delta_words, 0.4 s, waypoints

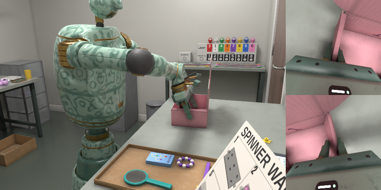R 196 398 1012, 34 94 -11, -30 0 -95, 26. L 267 427 1244, 43 90 -12, -27 0 -96, 13. Base. Camera 451, -1 28 96, 100 4 0

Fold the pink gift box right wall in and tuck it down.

R right 3 down 20 near 12 tipnear 2 tipright 6 close 17 L right 2 down 9 away 1 tipright 1 B500500500
